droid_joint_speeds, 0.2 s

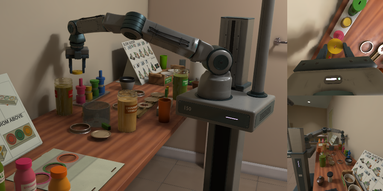R joints 49 67 -62 58 49 72 33, 227 -670 188, -12 -14 -98, -77 64 0, 51. Torso joints 555. Base. Camera 1465 585 569, -79 -54 -28, -57 82 3

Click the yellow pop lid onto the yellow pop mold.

[0.30, 0.05, 0.08, 0.15, 0.07, -0.21, -0.39, 0.63, 0.001, 0.000, 0.000, 0.00]
